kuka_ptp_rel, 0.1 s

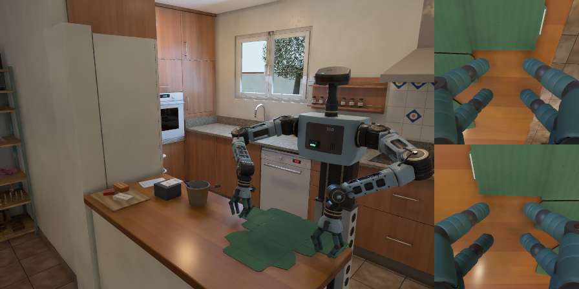R joints 72 48 -95 98 65 -66 -34, 510 -206 974, 21 0 -98, -1 100 0, 33, tips 19 -24 131, 19 25 132, -19 22 131, -19 -22 131. L joints 79 51 -104 99 70 -61 -34, 508 232 975, 20 -1 -98, -3 100 -2, 32, tips 19 24 132, 19 -25 131, -19 -23 131, -19 23 131. Torso joints 862. Base. Camera 1491 662 1627, -67 -70 -23, -72 69 -1

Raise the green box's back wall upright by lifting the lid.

R: PTP_REL {A1 -0.32, A2 0.36, A3 -0.19, A4 3.20, A5 -2.02, A6 -0.25, A7 3.21}
R: GRIP(30.5)
L: PTP_REL {A1 -0.21, A2 0.17, A3 1.14, A4 -1.67, A5 3.61, A6 -0.08, A7 -0.33}
L: GRIP(30.8)
